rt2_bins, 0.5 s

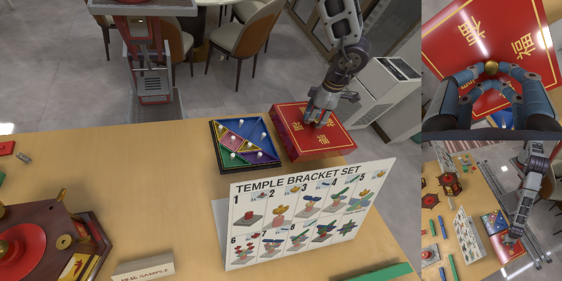R 608 582 122, 7 12 -99, 88 -47 0, 20, tips 18 -18 146, 18 18 146, -18 5 145, -18 -5 145. Base. Camera 953 69 623, -51 21 -83, 21 97 11

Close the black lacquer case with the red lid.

0 125 70 150 128 128 128 244 128 128 128 128 128 128 128 128 128 128 128 128 128 128 128
